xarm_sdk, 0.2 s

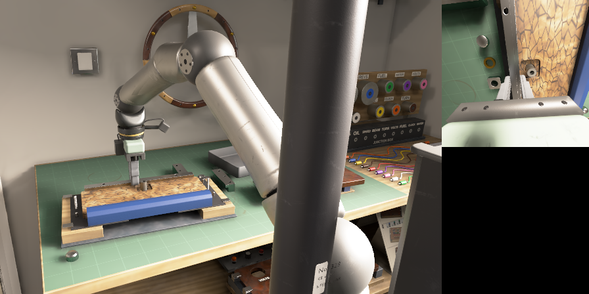R 655 129 914, 0 0 -100, -100 9 0, 20. Base. Camera -284 346 1333, 84 -43 -32, -45 -89 2
arm.set_servo_cartesian([655.0, 129.3, 913.9, -179.9, 0.1, -95.2])
arm.set_gripper_position(155)
base.move(0.0, 0.0, 0.0)

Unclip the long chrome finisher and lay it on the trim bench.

arm.set_servo_cartesian([655.0, 129.3, 928.9, -179.8, 0.1, -95.2])
arm.set_gripper_position(2)
base.move(0.0, 0.1, 0.0)
